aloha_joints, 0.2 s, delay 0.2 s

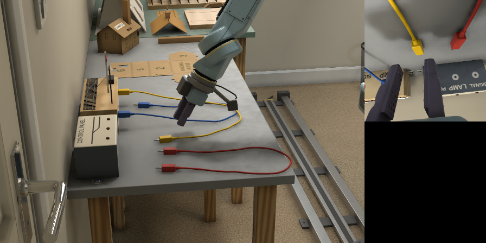R joints 0 48 12 99 -62 11 51, 684 86 60, 48 6 -87, -14 99 -1, 29. Torso joints 495. Camera 787 1382 651, -7 -91 -42, -100 9 -2
[0.004, 0.833, 0.210, 1.724, -1.074, 0.188, 0.894, 0.40, 0.495]

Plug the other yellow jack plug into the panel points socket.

[0.004, 0.859, 0.213, 1.691, -1.071, 0.201, 0.887, 0.40, 0.495]
